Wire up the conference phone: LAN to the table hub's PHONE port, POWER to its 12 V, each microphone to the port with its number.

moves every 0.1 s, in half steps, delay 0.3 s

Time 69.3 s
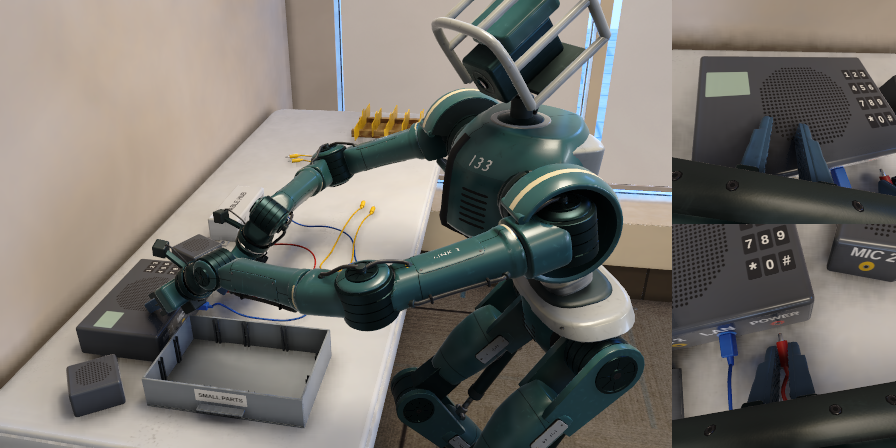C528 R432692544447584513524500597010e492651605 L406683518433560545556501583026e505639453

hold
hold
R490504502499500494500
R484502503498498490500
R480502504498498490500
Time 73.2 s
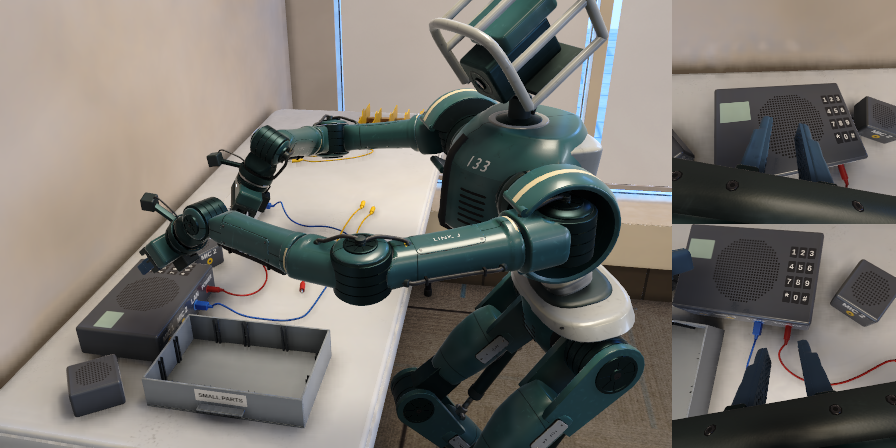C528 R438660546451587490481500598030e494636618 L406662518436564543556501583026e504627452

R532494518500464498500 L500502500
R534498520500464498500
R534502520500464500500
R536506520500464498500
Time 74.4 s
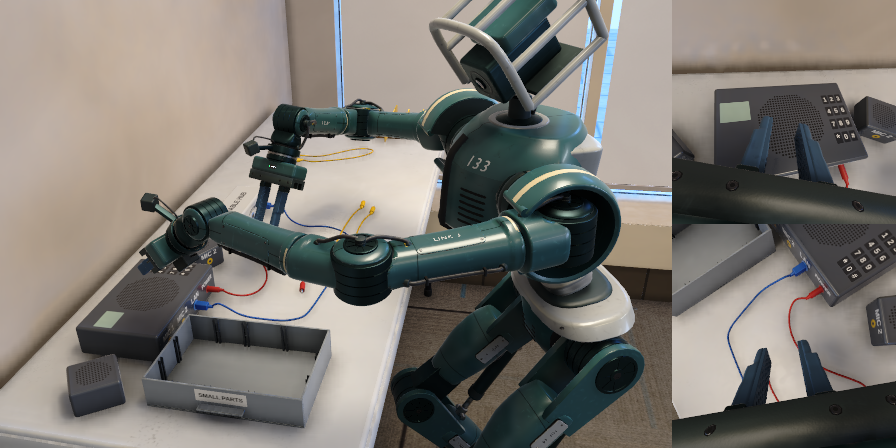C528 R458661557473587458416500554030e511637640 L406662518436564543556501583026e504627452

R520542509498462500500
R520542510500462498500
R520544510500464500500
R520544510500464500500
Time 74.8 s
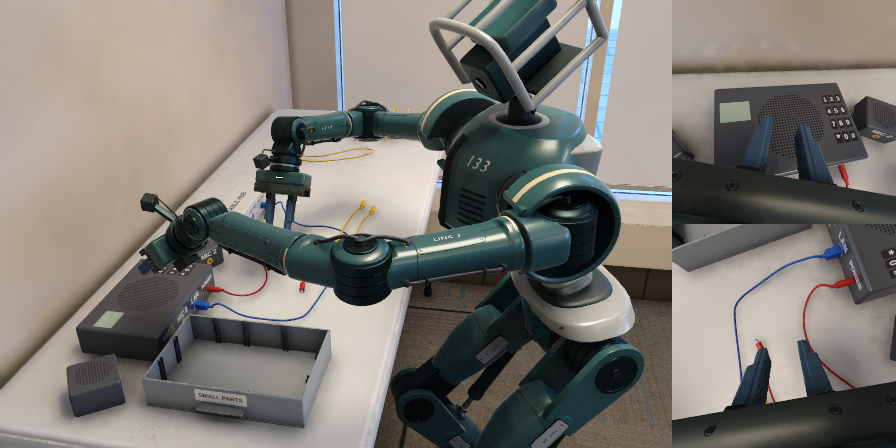C528 R463670560488587452403500525030e516639643 L406662518436564543556501583026e504627452

R520542510500464500500
R520542510500464498500
R516532509500472500500
R507516505500486500500
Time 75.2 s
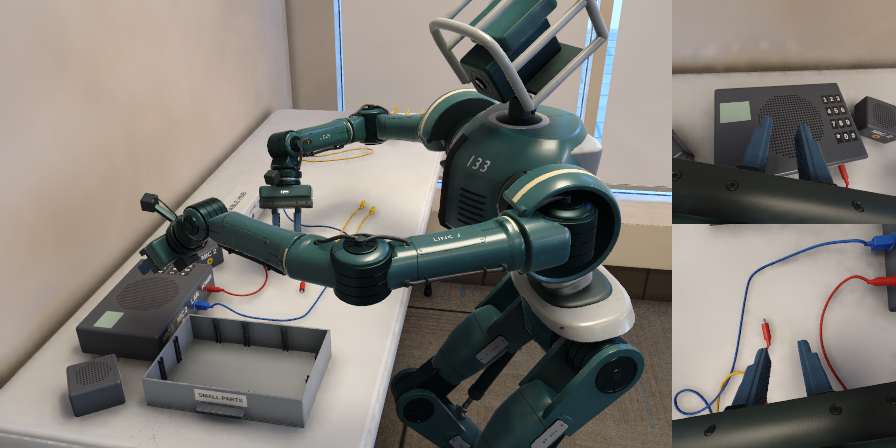C528 R467679562500587450400500501030e518641644 L406662518436564543556501583026e504627452

R502504502
hold
hold
hold
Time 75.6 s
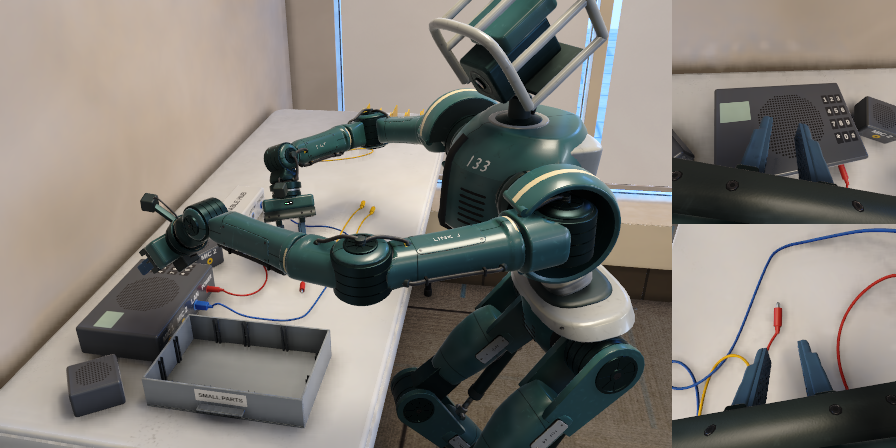C528 R470685563510587451402500481030e518643643 L406662518436564543556501583026e504627452

hold
R502498500
R504496501
R502498502
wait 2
R505512475500514500495
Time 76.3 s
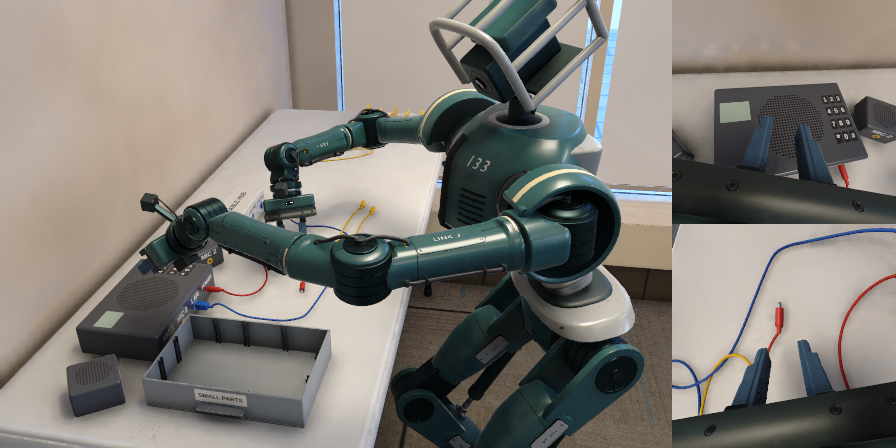C528 R471685563510587451402501481030e518643643 L406662518436564543556501583026e504627452

R511526451500526500500
R514532446500528500500
R512534453500526502500
R508534468500516502500
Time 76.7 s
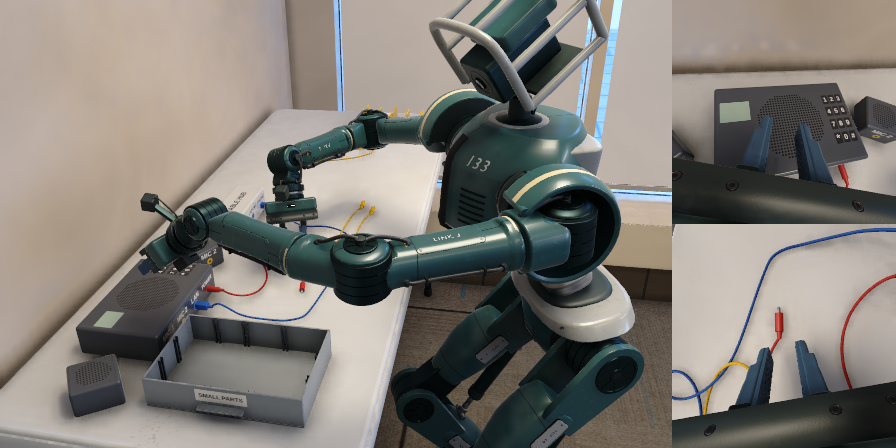C528 R472688558505587450400501491025e518645642 L406662518436564543556501583026e504627452

R505534481e497510492
R501526492e497504496
R500516500500500500500
hold
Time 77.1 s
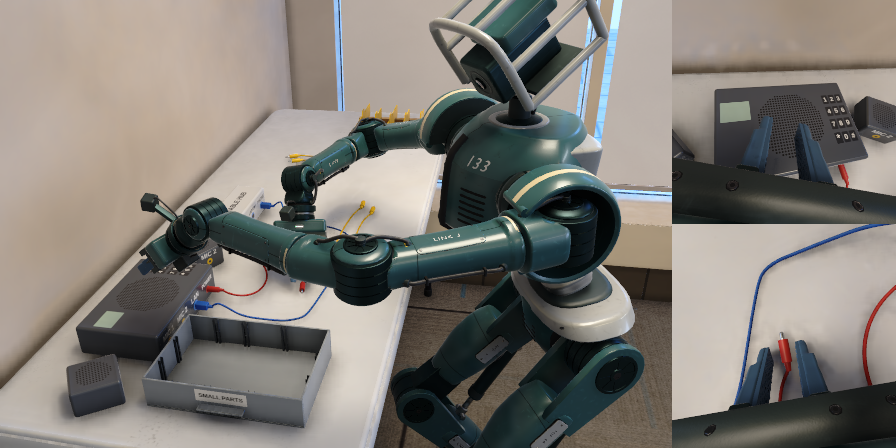C528 R474694551499587450400500503025e517648640 L406662518436564543556501583026e504627452

R500504502
hold
hold
R500504502500500500474
hold
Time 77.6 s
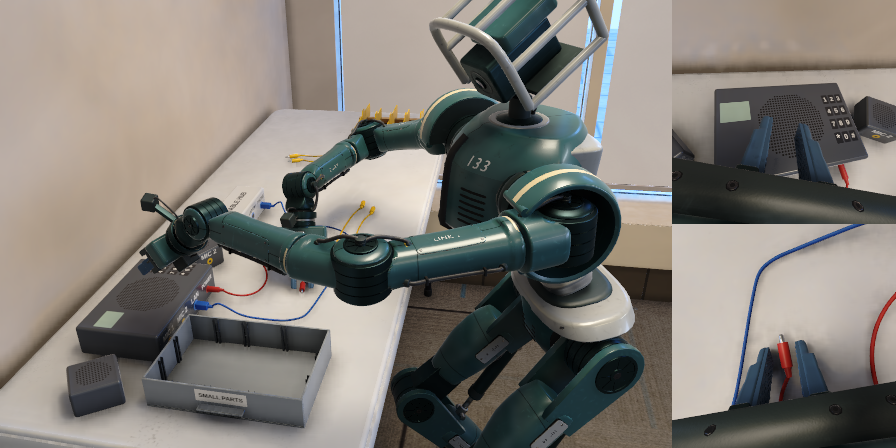C528 R474697550498587450400500503025e516648640 L406662518436564543556501583026e504627452

hold
R498504500
hold
hold
R496484501500504500500
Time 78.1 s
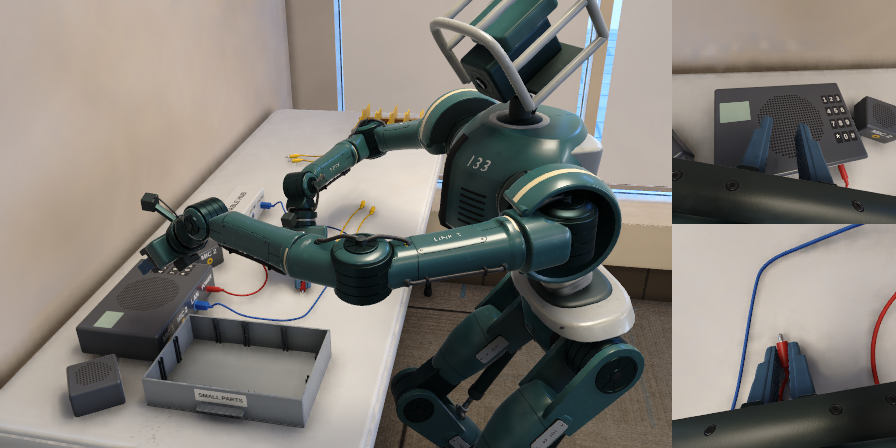C528 R474697551498587450400500503010e517648640 L406662518436564543556501583026e504627452

R495448505500510500500
R492430512500518500500
R487444519500528500500
R483468528500534500500
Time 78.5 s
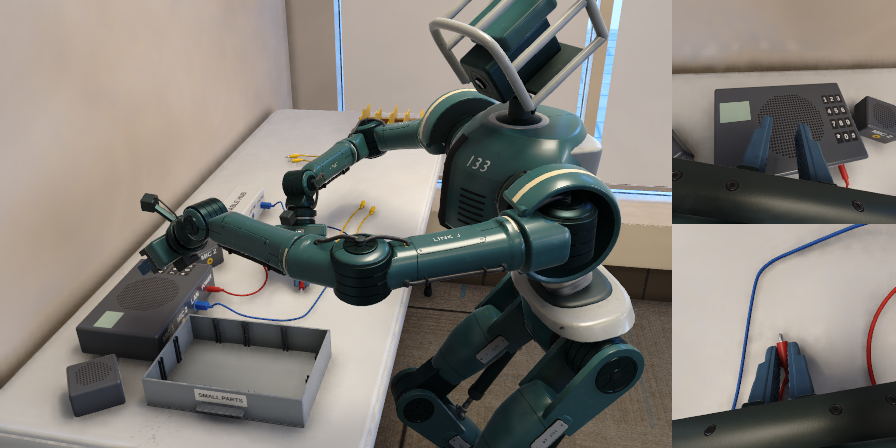C528 R473692551497587450400500507010e517647641 L406662518436564543556501583026e504627452

R480484536498538500500
R479494542498538500500
R480500544500536500500
R478500545500538500500
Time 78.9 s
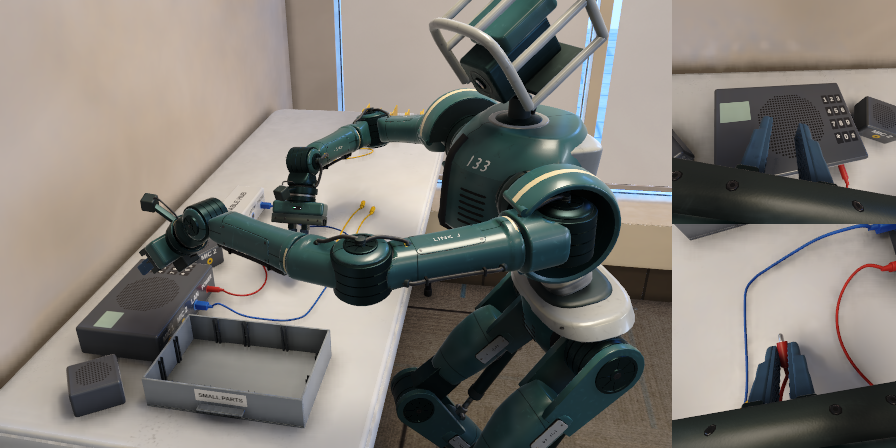C528 R470684556486586452404500527010e519643644 L406662518436564543556501583026e504627452

R478500545500538502500
R478500547500536502500
R478500547500538502500
R478500547500538502500
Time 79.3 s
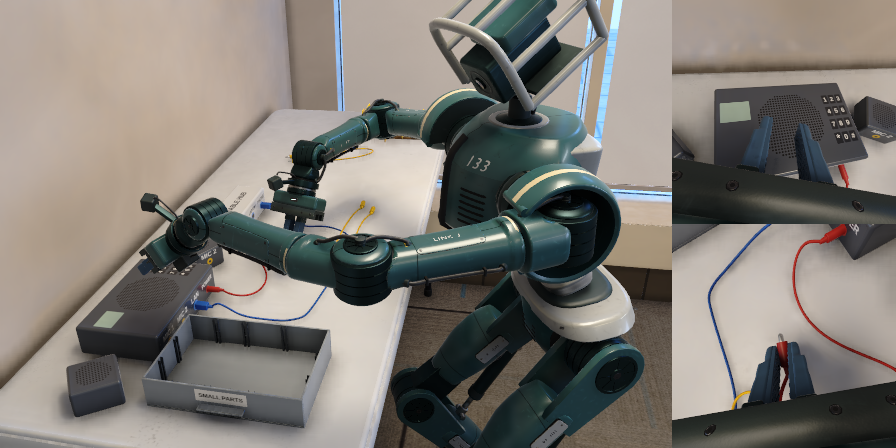C528 R465683567471586458418500557010e527638650 L406662518436564543556501583026e504627452

R478500547500538502500
R478500547500538500500
R480500546500536502500
R480500546500536502500
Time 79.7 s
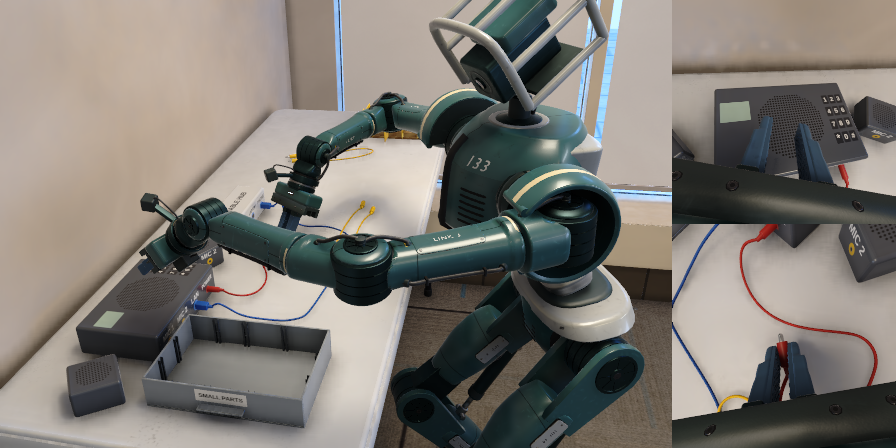C528 R461683576461586466434500576010e530636652 L406662518436564543556501583026e504627452

R480500548500538502500
R480500548500538502500
R480500548500538502500
R482500548500536502500
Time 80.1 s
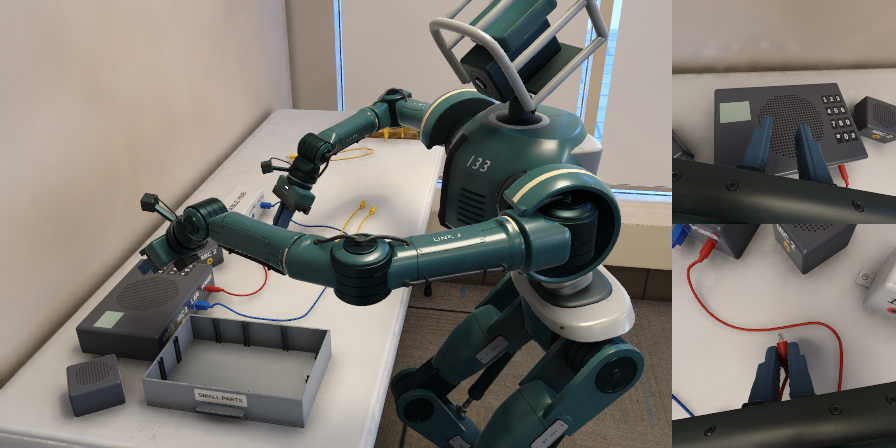C528 R456683586452585478459500591010e533633653 L406662518436564543556501583026e504627452

R482500548500536502500
R482500548500538502500
R482500548500538500500
R484506544500538500500
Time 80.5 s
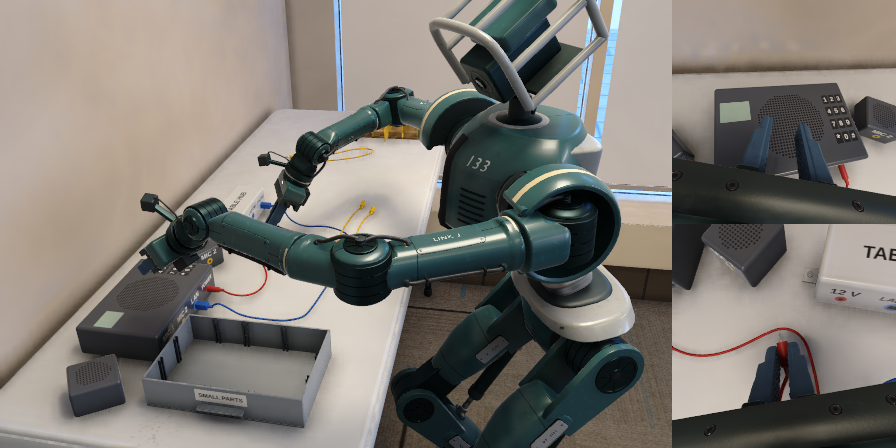C528 R452683599447584495489500599010e535632654 L406662518436564543556501583026e504627452

R487518537502538502500
R493522526502528502500
R498512511
R500502502
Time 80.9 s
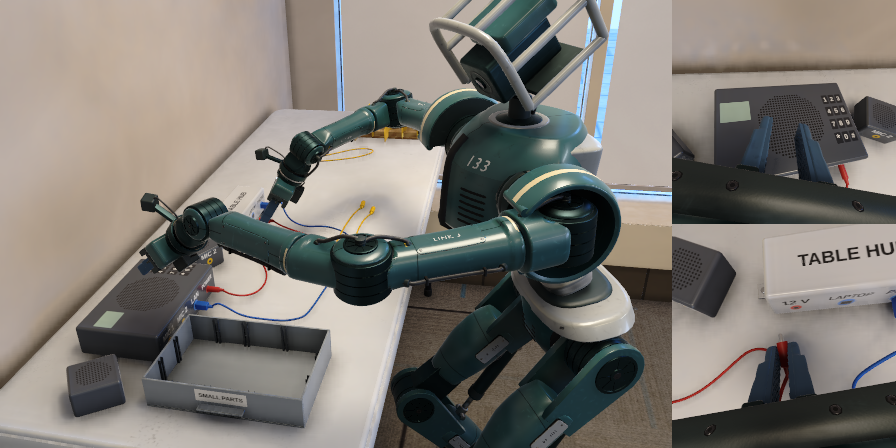C528 R449684607447584508516500599010e534633653 L406662518436564543556501583026e504627452

R500500500500500500500
R500500500
R494506501
R485516505e491502496
R479526510
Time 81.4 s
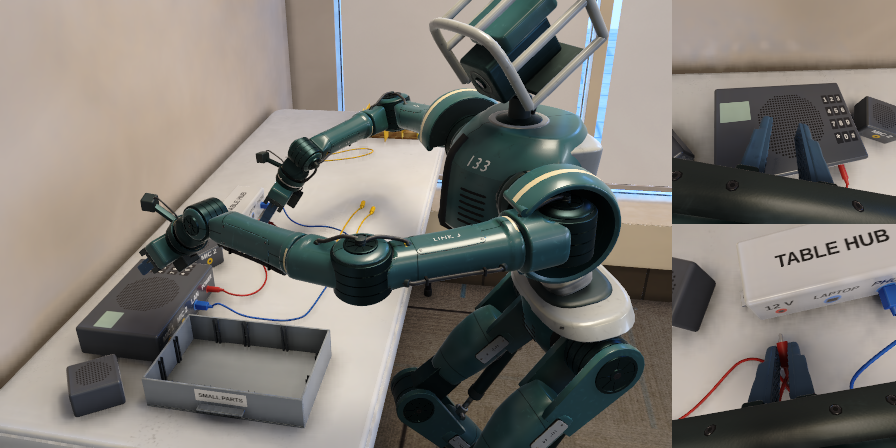C528 R448687610448584514524500597010e532635653 L406662518436564543556501583026e504627452

R477526510
R483520509
R491508504
R498502500
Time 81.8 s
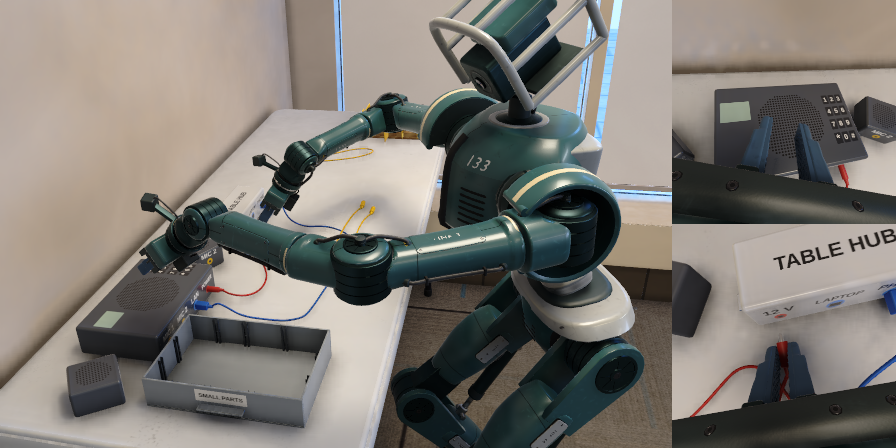C528 R445690611448584513524500597010e531636652 L406662518436564543556501583026e504627452

hold
hold
R492500503499500494500
R487500505498500490500
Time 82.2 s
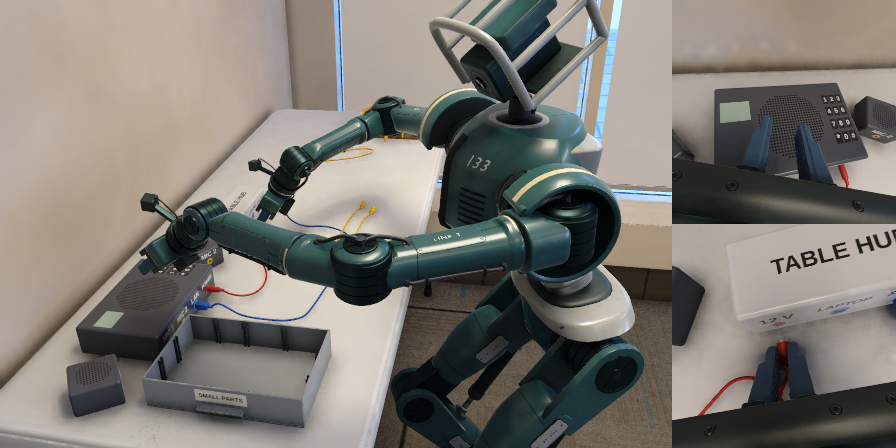C528 R443692612448584513524500597010e530638651 L406662518436564543556501583026e504627452

R482498503
R482498503
R488500502
R492500501
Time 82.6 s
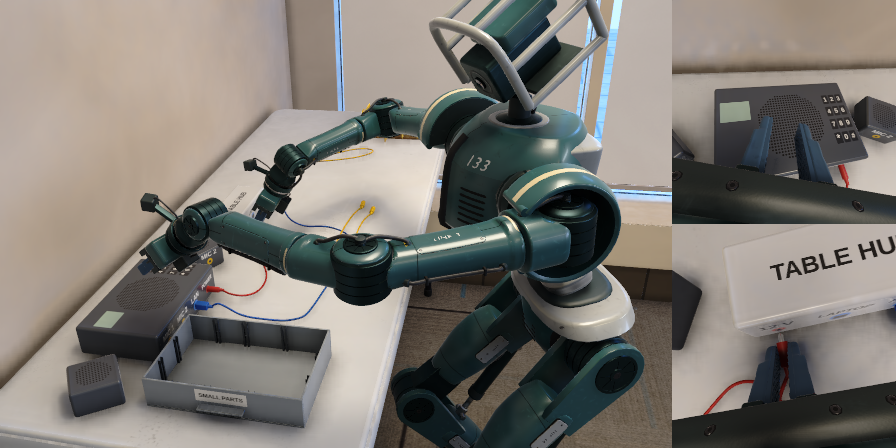C528 R441692613451586513524499597010e528638650 L406662518436564543556501583026e504627452

hold
hold
R486500503
R481500506
R483500505
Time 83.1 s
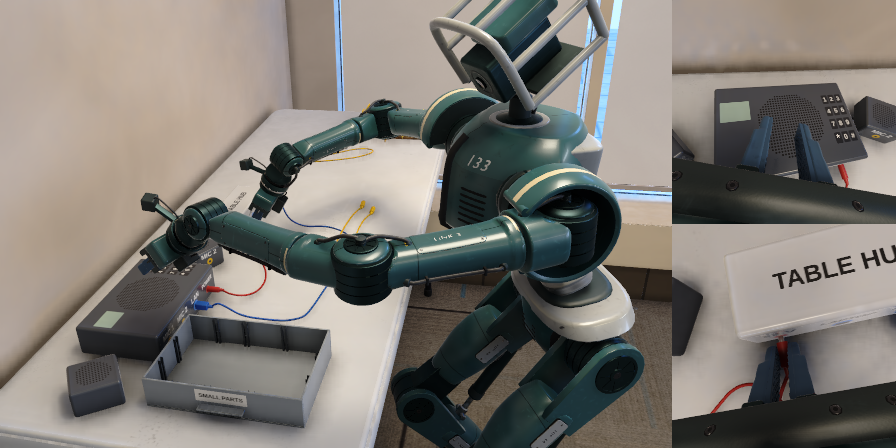C528 R439692613452587513524499597010e527639649 L407662518436564543556501583026e504627452

hold
R496500501
R502500500500500502500
R504500499
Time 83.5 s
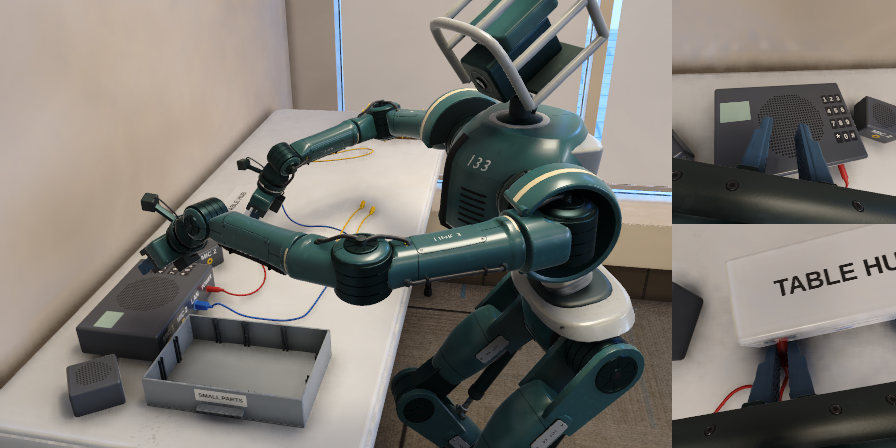C528 R438692613452587513524499597010e526640649 L406662518436564543556501583026e504627452

hold
hold
R504500499500500498516
hold
hold
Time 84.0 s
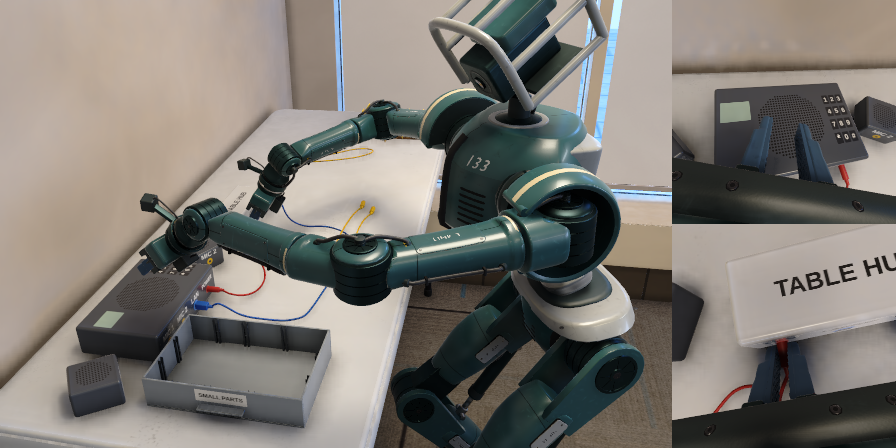C528 R438692613451586513524499597010e526639649 L406662518436564543556501583026e504627452

hold
hold
hold
R502486498 L523506494497496496510
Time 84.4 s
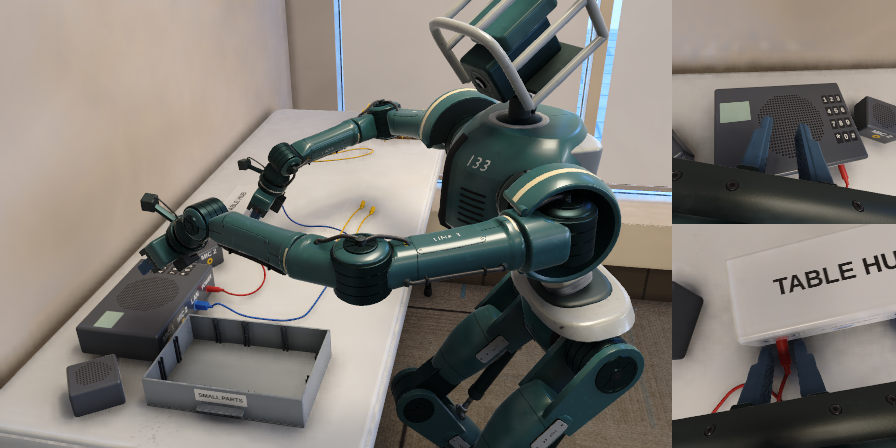C528 R438692613452587512524499597026e526639649 L406662518436564543556501583026e504627452

R508462497 L564518482495488493500e515476440
R517434495 L592524471494484489500
R524414496 L602528469494482487500
R519402494 L602530471494480487500
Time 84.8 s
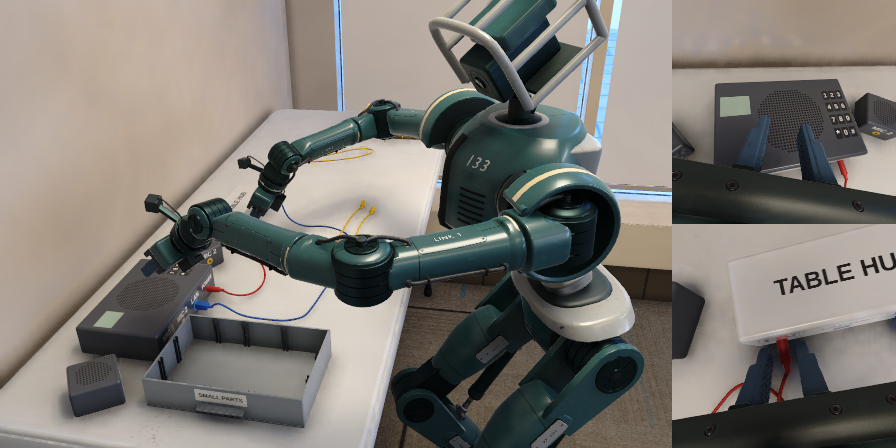C528 R439689613452587512524499597026e527638650 L413664516436566539552501585036e505624445

R512400498 L602530471494480487500
R504422499 L602530469495482487500
R500462500 L602530471495482487500
L602532471495482485500
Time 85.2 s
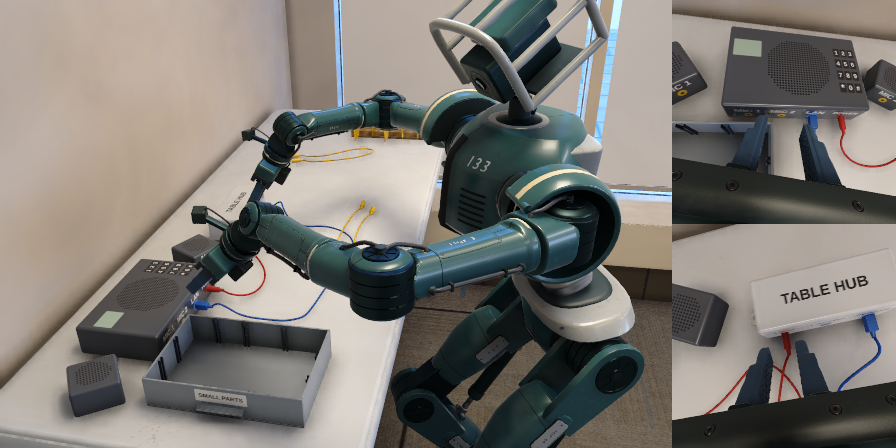C528 R443671612452587512524499597026e528634651 L432669510437573528541501591036e510622435

R500502500 L602530471495482485500e519498472
L581524477496484489500e513494481
L537512489e505498493
L508504499
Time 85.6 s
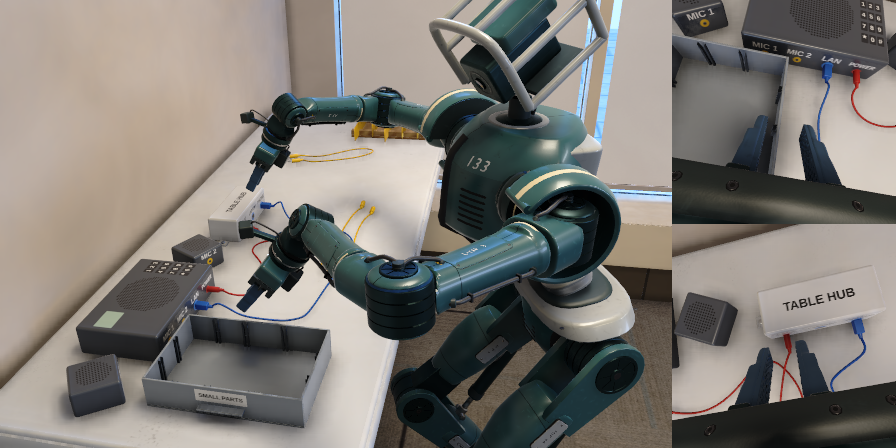C528 R444663612452587512524499597026e527633651 L455676503442579517529500596036e515622425

hold
hold
hold
L488522502500500500488
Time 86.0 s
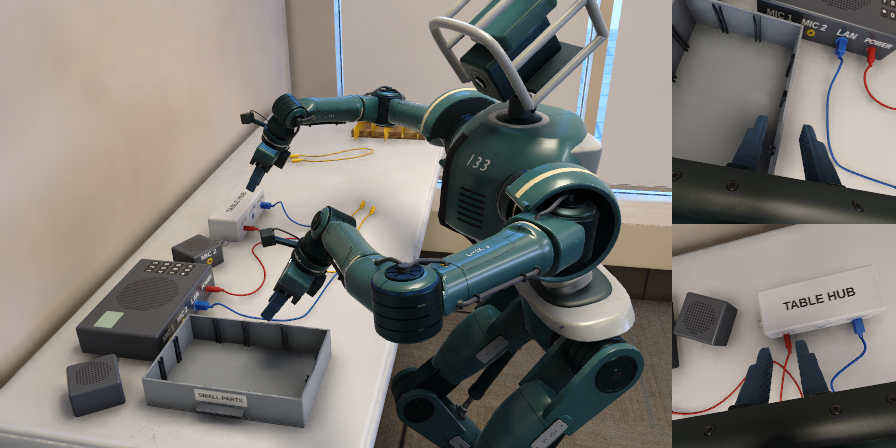C528 R444663612452587512524499597026e527632651 L463678501444581513523500597036e517622423

L479544506
L477550506
L480546504
L488538502
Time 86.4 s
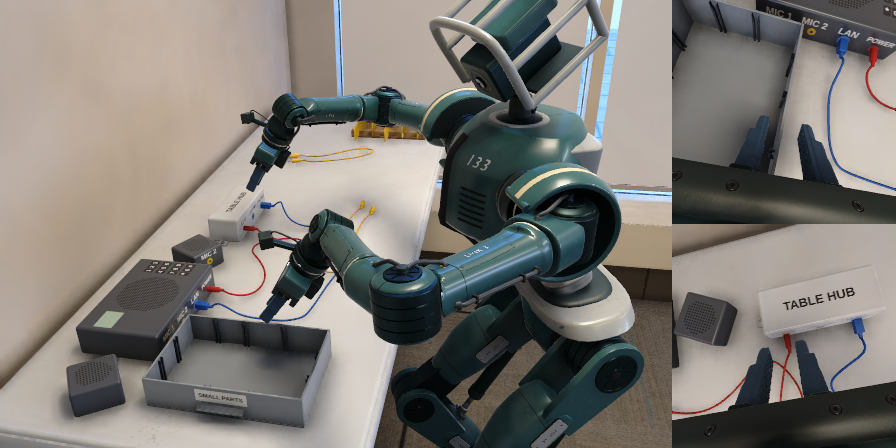C528 R444663612452587512524499597026e527632651 L461681502444582513523501597028e516623423

L492530501
L496516501
hold
hold
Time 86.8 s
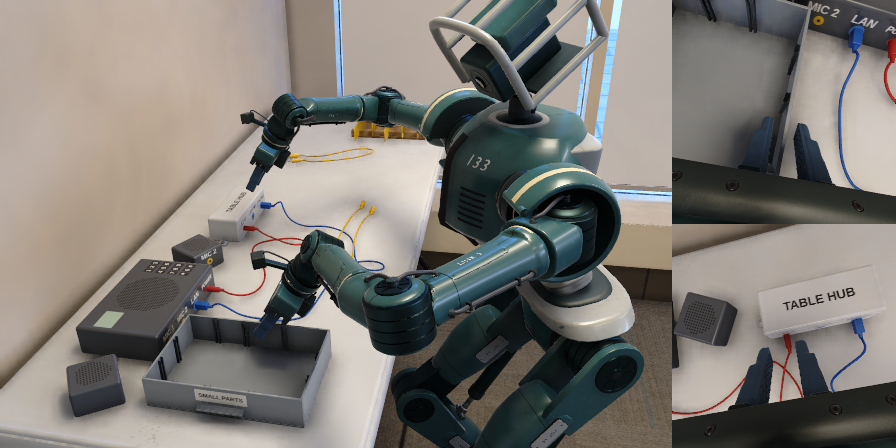C528 R444663612452587512524499597026e527632651 L458690502444582513523501597024e515629426

L500502500500500498476
hold
hold
L500498500
hold
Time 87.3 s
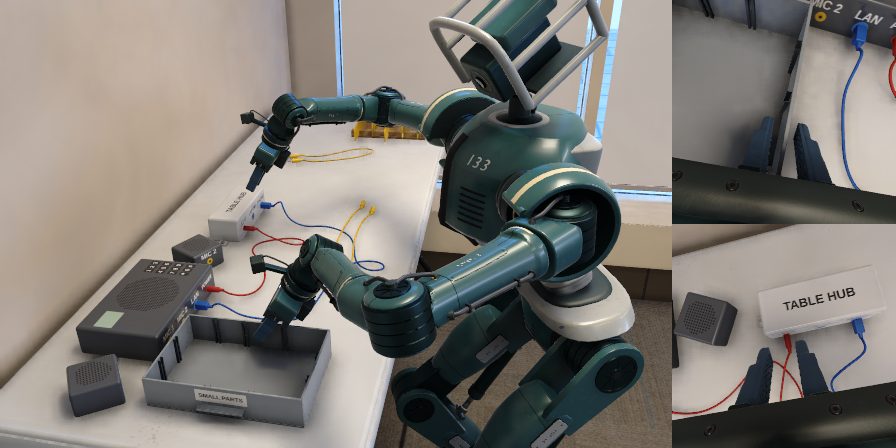C528 R444663612452587512524499597026e527632651 L457692502444582513524500597024e515630426

hold
L502498500
L510498498
L523498494
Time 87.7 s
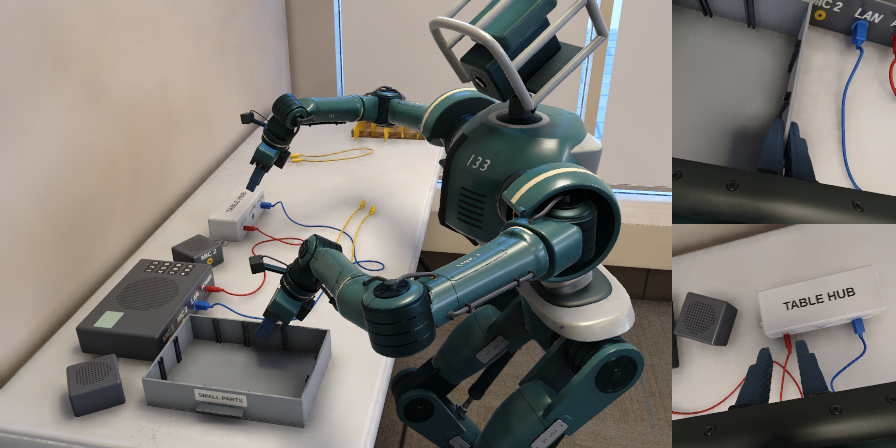C528 R444663612452587512524499597026e527632651 L457692503444582513524501597004e514630426

L543498490e511496484
L554500486e516498477
L560500485e519500472
L562500482e520500474
L564500482500496500500
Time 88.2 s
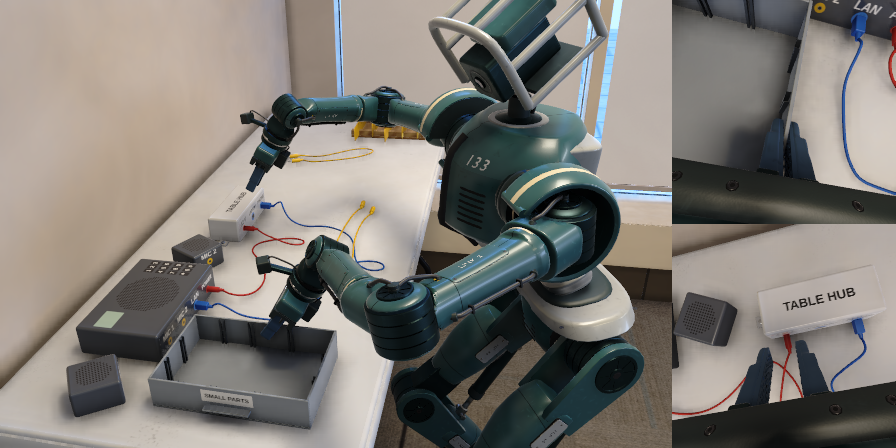C528 R444663612452587512524499597026e527632651 L463692501444582514525501597004e517630423

L562500484
L550500487
L537500489
L519500494
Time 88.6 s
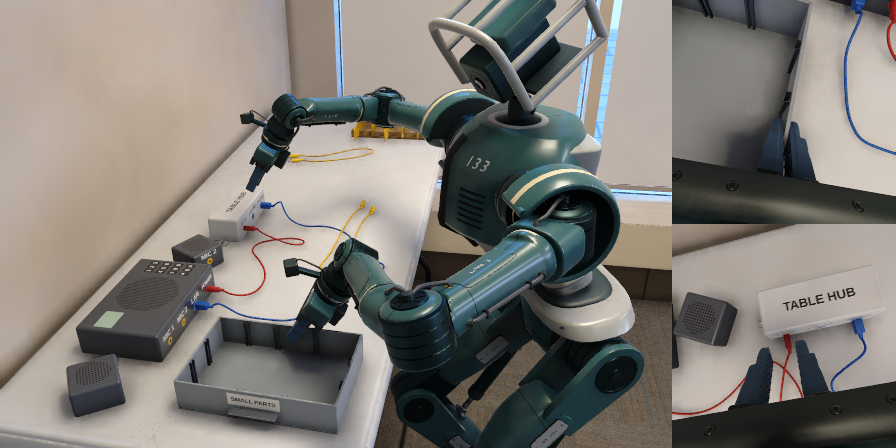C528 R444663612452587512524499597026e527632651 L475692498444581515527500596004e522630417

hold
hold
L504500499500496498522
hold
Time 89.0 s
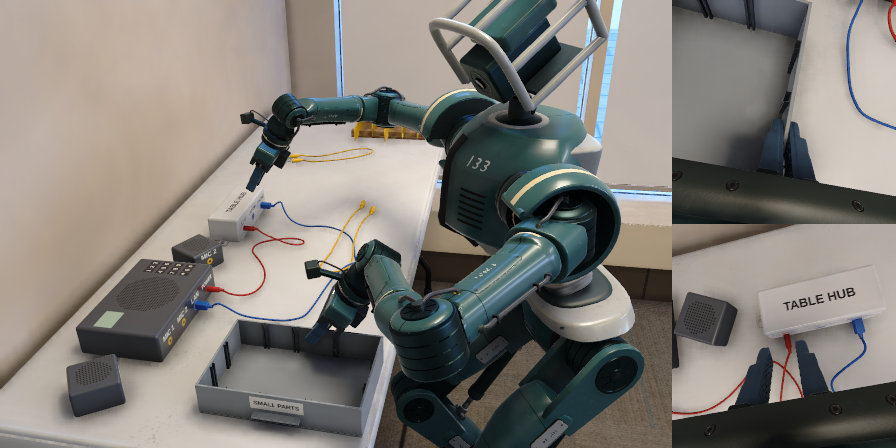C528 R444663612452587512524499597026e527632651 L481692497444581515526500597004e523631416

hold
hold
hold
hold
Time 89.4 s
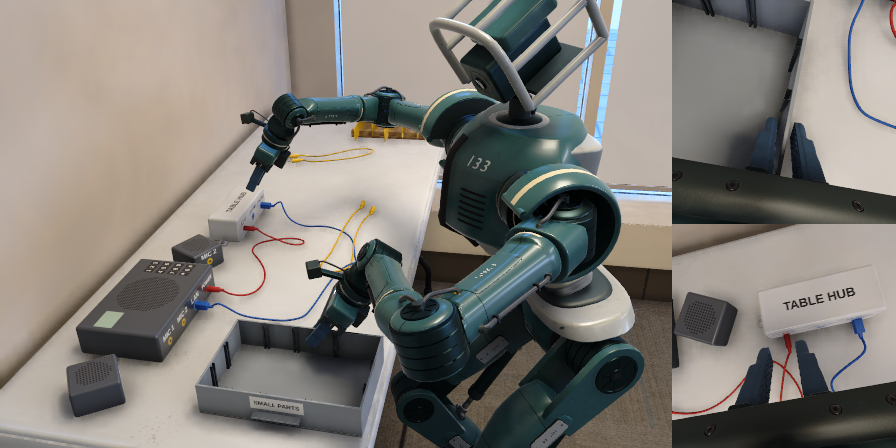C528 R444663612452587512524499597026e527632651 L482692497444582514524500597025e523631416

L500484500
L500456500
L500434500e501456494
L500424500e499450496
L500420502e503452495
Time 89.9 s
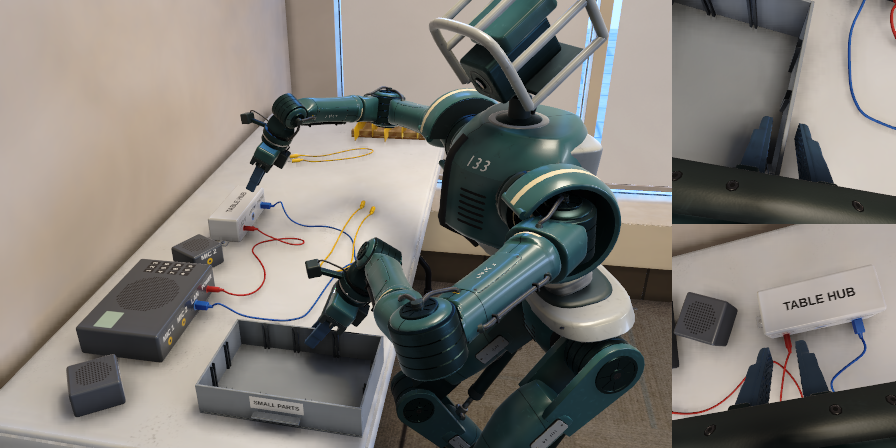C528 R444663612452587512524499597026e527632651 L482689497444582513524500597026e523629416

L502420502e505450495
L502438500
L500468500
hold
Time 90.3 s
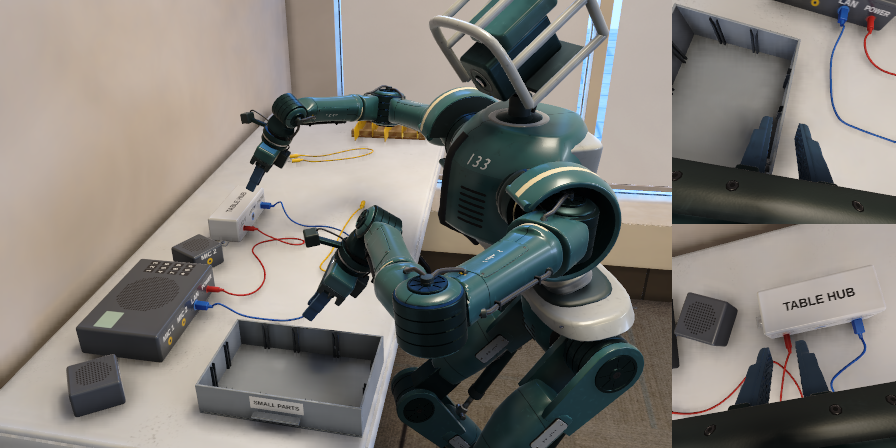C528 R444664612452587513524499597026e527632651 L482672497444582513524500597026e523618415

hold
hold
B500499498
B501494491
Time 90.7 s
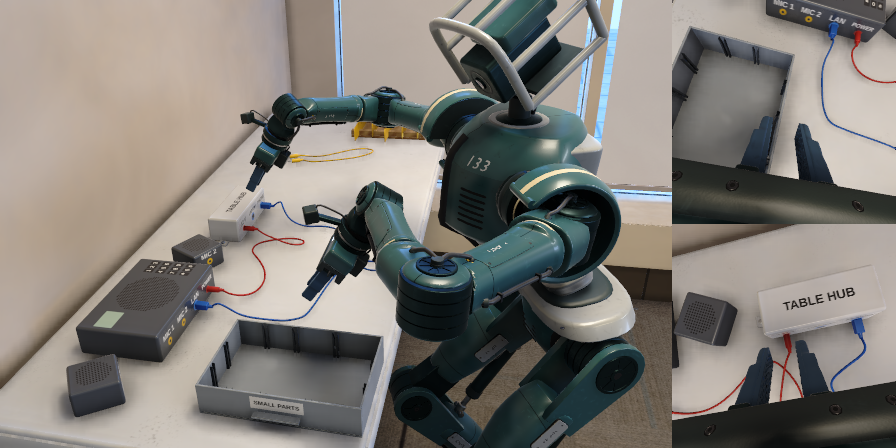C528 R444663612452587512524499597026e527632651 L482666497444582513524501597026e524615415

B502487480
B503480470
B504475463
B505471457
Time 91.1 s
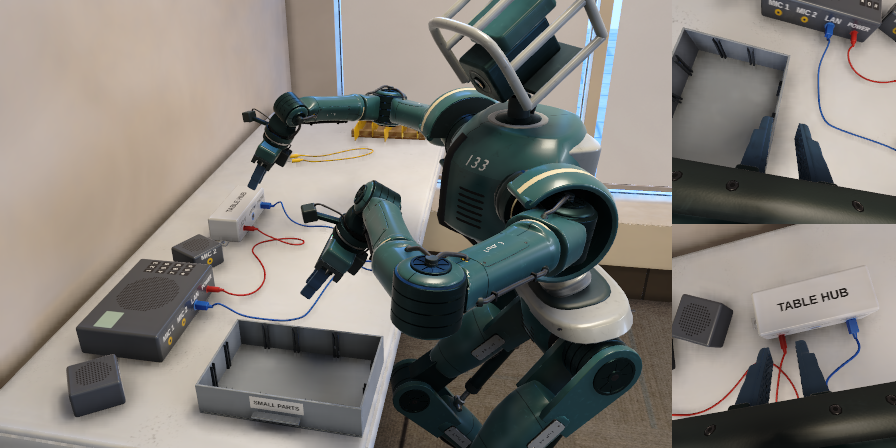C528 R445663616452587514526499597026e528632652 L481666500444582514525500597026e522615416

B505468451
B505467449
B505466449
B504467451
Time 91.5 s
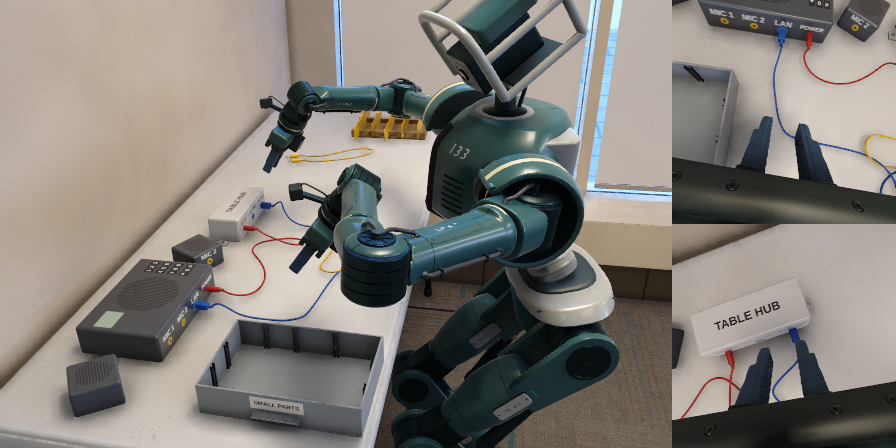C528 R455663647455587520539499592026e543632673 L474666528447582522539500592026e502615440

B504470454
B504475461
B503480469
B502486478
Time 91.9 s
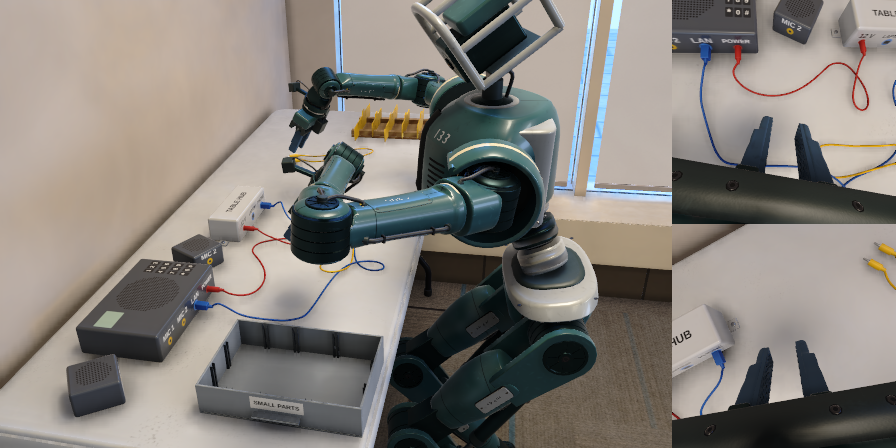C528 R471664680458587526552500585026e562632691 L471666558451582530552501585026e486615467

B501492487
hold
hold
hold
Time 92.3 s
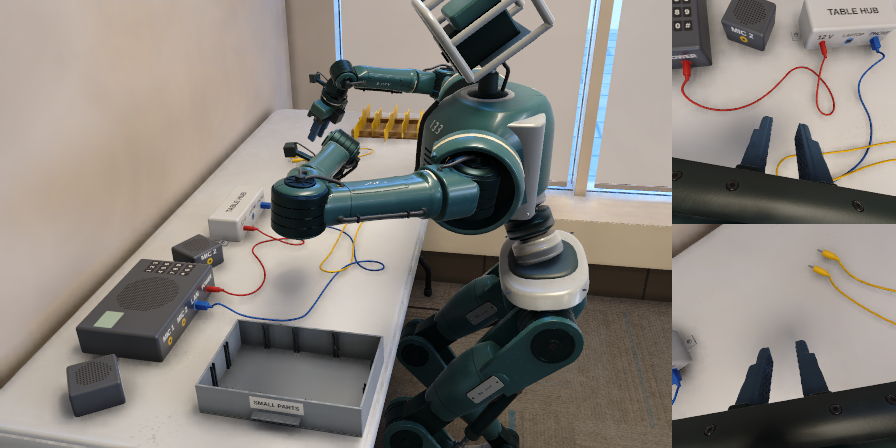C528 R480663693460587529558500581026e571632698 L472666572453582533558501581026e481615480

hold
hold
L510464523502514502504
L523434547503528504500
L533448569503534504500
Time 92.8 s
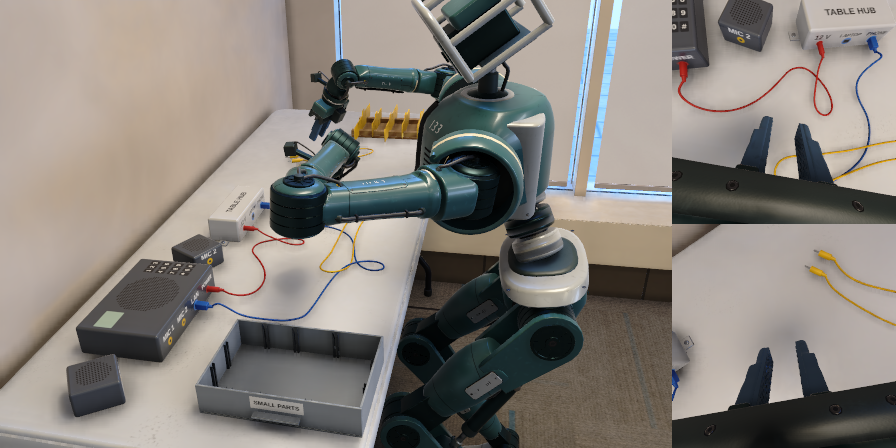C528 R480663693460587530559499581026e572632698 L472666572453582533558501581026e480615481

L540478584503536504500e482488558
L543494592505534503500e482494568
L546496593505534505500e485498574
L546498593505534503500e487508574
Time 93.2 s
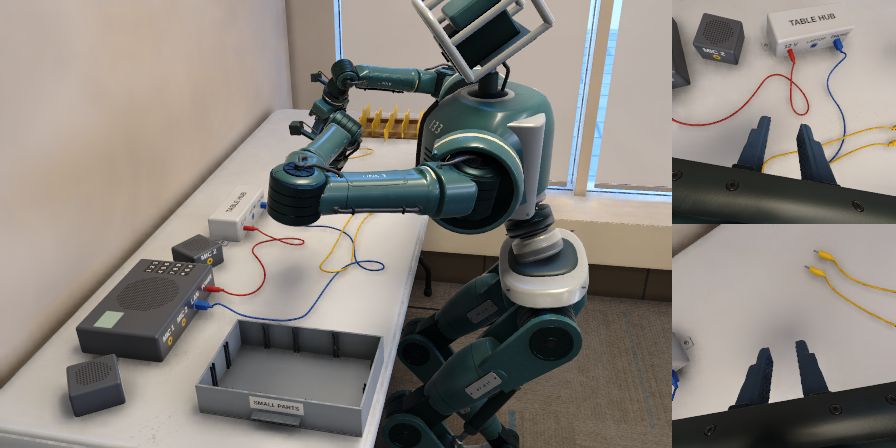C528 R480663693460587530559499581026e572632698 L477656584459580544574500568030e478611490

L546498595507536503500e491510571
L548500593507536503500e497506572
L547502591506534501500
L545510587506534501500
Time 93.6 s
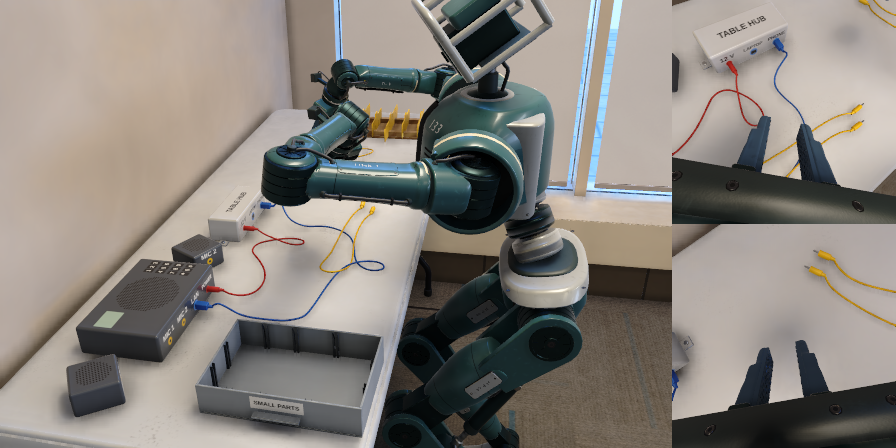C528 R480663693460587530559499581026e572632698 L486656602469578554587501549030e476611502

L541524580506534501500
L535548569506534501500
L529568556506534501500
Re502500500 L525584546506534501500e503554528
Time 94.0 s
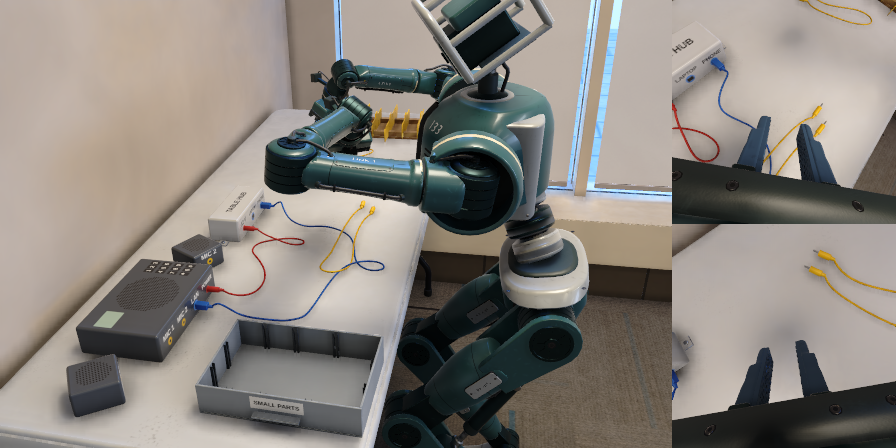C528 R480663694460587530559499581026e572633698 L497656622484575564597501524030e475613518

L522592541506532499500e507558525
L521594537506532499500e508556523
L520590533506530499500e513554526
L512556518504518499500e510534519
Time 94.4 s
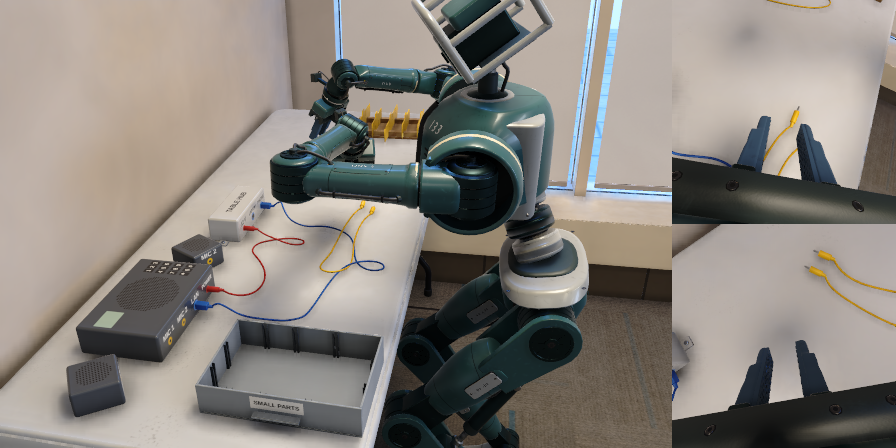C528 R480663693460587530559499581026e572633698 L505673637503572569600501495030e477627529

L503518504
hold
hold
hold
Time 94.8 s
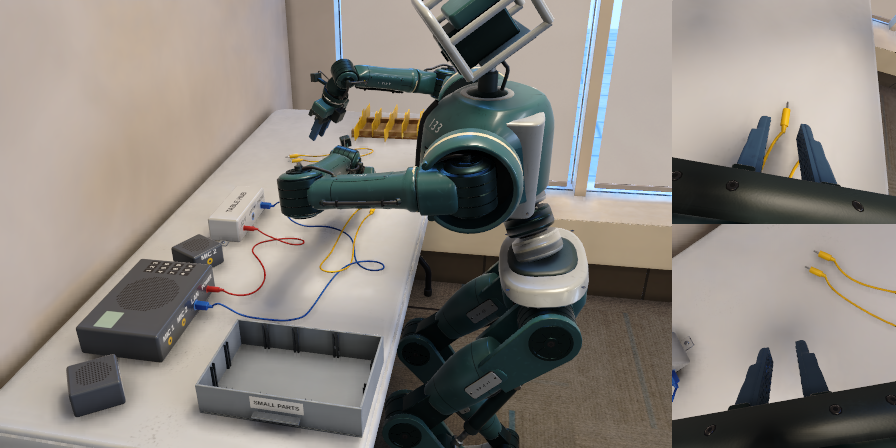C528 R480663693460587530559499581026e572633698 L509687643516570570597500478030e479634533

hold
hold
L500502498
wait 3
L508520521500498500496
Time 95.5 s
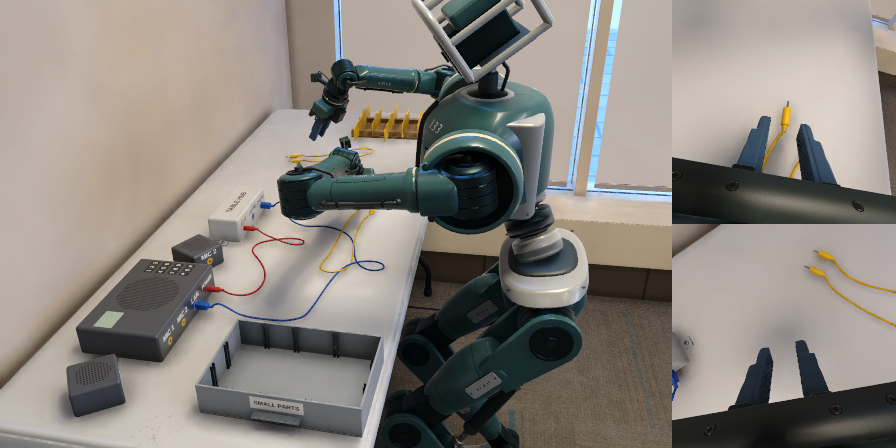C528 R480663693460587530559499581026e572633698 L508687642516570570598500478030e479634533

L516540540500496500500
L516546540
L509540527500498500500
L505530513
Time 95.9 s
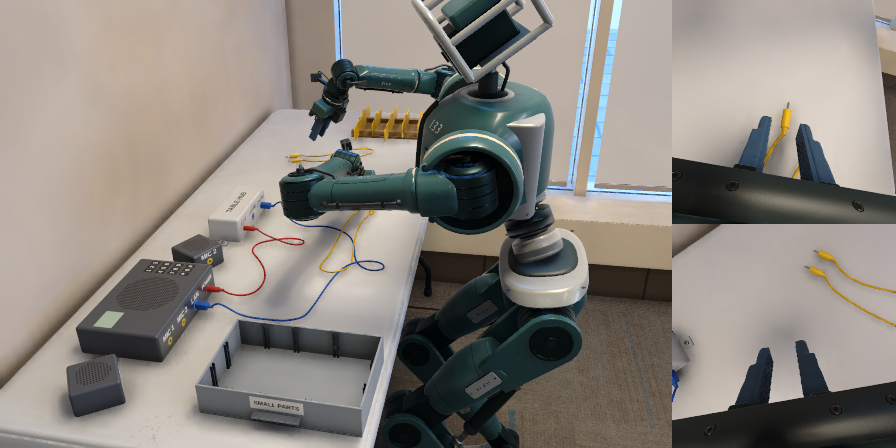C528 R480663693460587530559499581026e572633698 L510692647515570570598500479026e481637537

L501518504
L498508500
hold
hold
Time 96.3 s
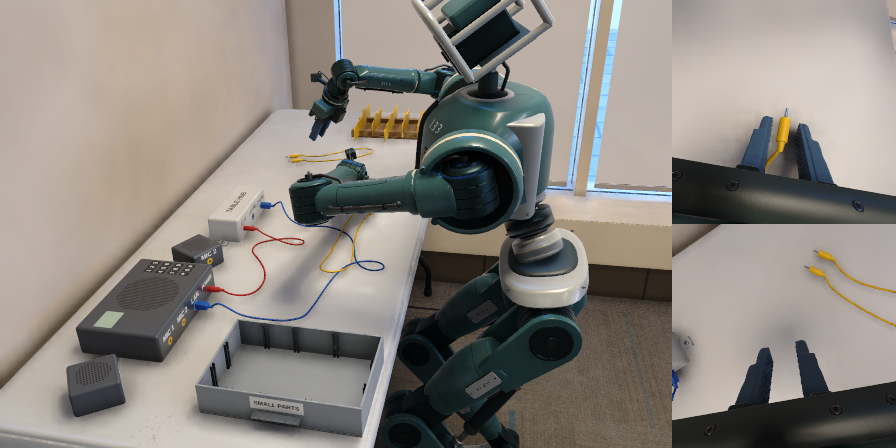C528 R480663693460587530559499581026e572633698 L511698650514570570598500480026e483642541

L500504500500500500474
hold
hold
hold
hold
